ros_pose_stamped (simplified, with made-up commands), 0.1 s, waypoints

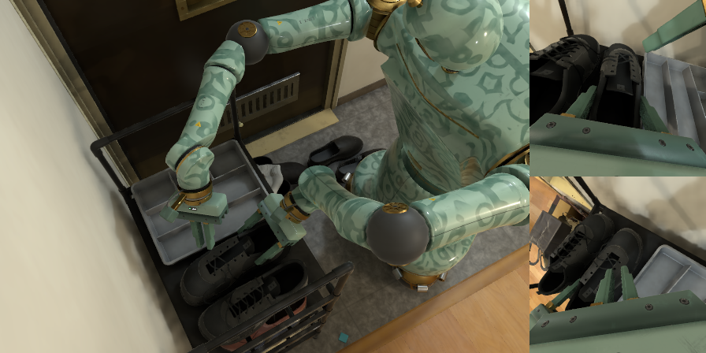R 734 -14 734, 18 47 -86, 74 -64 -19, 14. L 641 23 683, 80 4 -60, 5 -100 0, 72. Camera 756 354 1680, -20 -42 -89, -89 46 -2
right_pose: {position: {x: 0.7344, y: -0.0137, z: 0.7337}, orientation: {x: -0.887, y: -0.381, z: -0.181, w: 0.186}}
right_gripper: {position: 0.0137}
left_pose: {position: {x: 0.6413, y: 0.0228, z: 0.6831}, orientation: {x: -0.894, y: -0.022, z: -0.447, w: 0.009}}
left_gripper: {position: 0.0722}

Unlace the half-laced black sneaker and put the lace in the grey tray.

right_pose: {position: {x: 0.7358, y: -0.0131, z: 0.7325}, orientation: {x: -0.888, y: -0.380, z: -0.180, w: 0.186}}
left_pose: {position: {x: 0.6409, y: 0.0227, z: 0.6702}, orientation: {x: -0.899, y: -0.014, z: -0.438, w: 0.010}}
left_gripper: {position: 0.0620}
